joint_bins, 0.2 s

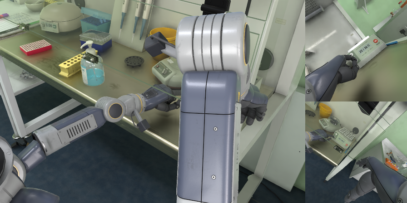R joints 64 77 -39 107 68 -110 23, 442 -337 1012, 0 0 -100, 100 0 0, 96, tips 15 -12 123, 21 106 124, 4 106 125, -13 107 122, -28 104 102. L joints -52 42 48 62 -7 -15 -23, 691 -74 789, 64 -19 -74, -71 21 -67, 0, tips 33 -78 94, 29 -107 122, 5 -40 64, -10 -38 58, -22 -38 55. Torso joints 446. Camera 68 -479 1348, 63 51 -59, 63 -77 2

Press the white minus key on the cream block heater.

128 128 128 128 128 128 128 255 128 128 128 128 128 128 128 128 128 128 128 128 128 128 128 127 128 129 129 127 128 128 0 128 128 128 127 127 127 128 128 128 128 128 128 128 128 128 128
